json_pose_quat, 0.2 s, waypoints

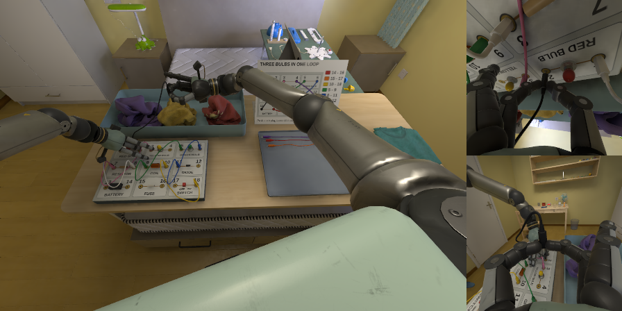R 728 18 287, 7 100 0, 100 -7 -1, 5, tips 0 -13 129, 23 91 139, 0 9 131, -23 91 138. L 725 222 71, 27 -41 -87, 75 65 -7, 4, tips 0 11 144, 23 -78 145, 0 -10 146, -23 -89 140. Base. Head -19 54. Camera 125 -23 685, 55 -19 -81, -32 -95 0
{"right": {"position": [0.728, 0.018, 0.287], "rotation": [0.486, -0.518, -0.480, -0.515], "gripper": 0.005, "thumb": [0.000, -0.013, 0.129], "index": [0.023, 0.091, 0.139], "middle": [0.000, 0.009, 0.131], "ring": [-0.023, 0.091, 0.138]}, "left": {"position": [0.725, 0.222, 0.071], "rotation": [0.216, 0.393, 0.883, -0.139], "gripper": 0.004, "thumb": [0.000, 0.011, 0.144], "index": [0.023, -0.078, 0.145], "middle": [0.000, -0.010, 0.146], "ring": [-0.023, -0.089, 0.140]}, "base": [0.000, 0.000, 0.000], "head": [-0.323, 0.944]}

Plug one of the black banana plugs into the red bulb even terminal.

{"right": {"gripper": 0.000, "thumb": [0.000, -0.011, 0.127], "index": [0.023, 0.091, 0.138], "middle": [0.000, 0.004, 0.128], "ring": [-0.023, 0.092, 0.138]}, "left": {"position": [0.724, 0.223, 0.064], "rotation": [0.215, 0.393, 0.883, -0.139], "gripper": 0.000, "thumb": [0.000, -0.009, 0.133], "index": [0.023, -0.077, 0.145], "middle": [0.000, 0.024, 0.125]}, "head": [-0.321, 0.944]}
